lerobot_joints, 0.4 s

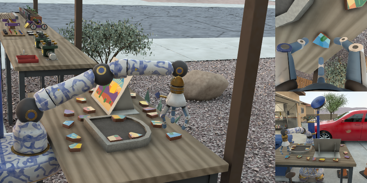R joints 2 59 -45 37 37 93 -33, 654 -167 68, -1 -1 -100, 99 11 -2, 78, tips 0 -47 146, 41 24 147, -41 23 146. Torso joints 416. Base. Camera -163 -1552 709, 40 87 -30, 92 -40 6
{"j1.pos": 2.1, "j2.pos": 59.1, "j3.pos": -44.9, "j4.pos": 37.1, "j5.pos": 36.5, "j6.pos": 93.0, "j7.pos": -33.4, "grip.pos": 55, "thumb_x.pos": 0.0, "thumb_y.pos": -46.6, "thumb_z.pos": 146.3, "index_x.pos": 40.8, "index_y.pos": 23.5, "index_z.pos": 146.7, "middle_x.pos": -40.8, "middle_y.pos": 23.4, "middle_z.pos": 146.5, "t1.pos": 415.7, "forward.pos": 0.0, "left.pos": 0.0, "turn_left.pos": 0.0}

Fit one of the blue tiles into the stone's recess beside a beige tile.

{"j1.pos": 2.3, "j2.pos": 59.7, "j3.pos": -44.6, "j4.pos": 36.7, "j5.pos": 36.9, "j6.pos": 92.4, "j7.pos": -32.9, "grip.pos": 55, "thumb_x.pos": 0.0, "thumb_y.pos": -46.8, "thumb_z.pos": 146.4, "index_x.pos": 41.1, "index_y.pos": 23.6, "index_z.pos": 146.7, "middle_x.pos": -40.4, "middle_y.pos": 23.2, "middle_z.pos": 146.5, "t1.pos": 415.7, "forward.pos": 0.1, "left.pos": -0.2, "turn_left.pos": 0.0}
